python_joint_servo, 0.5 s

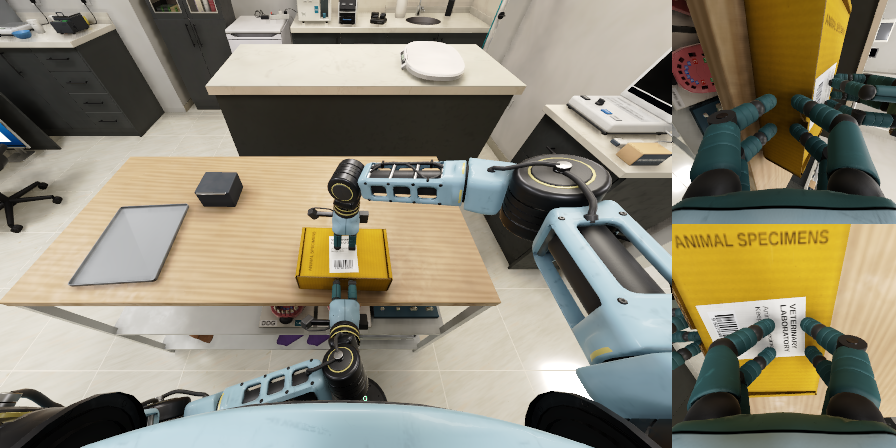R joints 88 16 -106 84 88 -73 71, 480 -25 96, 3 0 -100, 100 -5 3, 26, tips 18 -17 131, 19 25 133, -19 33 134, -19 -17 131. L joints 0 14 -73 113 -53 -80 -107, 354 -20 59, 86 -2 -50, 50 -1 86, 14, tips 19 15 131, 19 -16 131, -19 -16 131, -19 14 131. Torso joints 753. Base. Head 0 52. Camera 125 0 626, 61 0 -79, 0 -100 0
right.servo_j([1.536, 0.275, -1.852, 1.461, 1.544, -1.270, 1.243])
right.gripper.move(0.026)
right.move_thumb(0.018, -0.017, 0.131)
right.move_index(0.019, 0.025, 0.133)
right.move_middle(-0.019, 0.033, 0.134)
right.move_ring(-0.019, -0.017, 0.131)
left.servo_j([0.009, 0.248, -1.280, 1.967, -0.917, -1.403, -1.862])
left.gripper.move(0.014)
left.move_thumb(0.019, 0.015, 0.131)
left.move_index(0.019, -0.016, 0.131)
left.move_middle(-0.019, -0.016, 0.131)
left.move_ring(-0.019, 0.014, 0.131)
torso.move(0.753)
base.move(0.000, 0.000, 0.000)
head.move(-0.002, 0.909)

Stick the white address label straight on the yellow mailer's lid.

right.servo_j([1.532, 0.319, -1.866, 1.646, 1.504, -1.268, 1.377])
right.gripper.move(0.024)
right.move_thumb(0.018, -0.016, 0.131)
right.move_index(0.019, 0.010, 0.129)
right.move_middle(-0.019, 0.009, 0.130)
right.move_ring(-0.019, -0.016, 0.131)
left.servo_j([0.011, 0.248, -1.277, 1.967, -0.912, -1.403, -1.865])
left.gripper.move(0.016)
left.move_thumb(0.019, 0.017, 0.131)
left.move_index(0.019, -0.015, 0.131)
left.move_ring(-0.019, 0.017, 0.131)
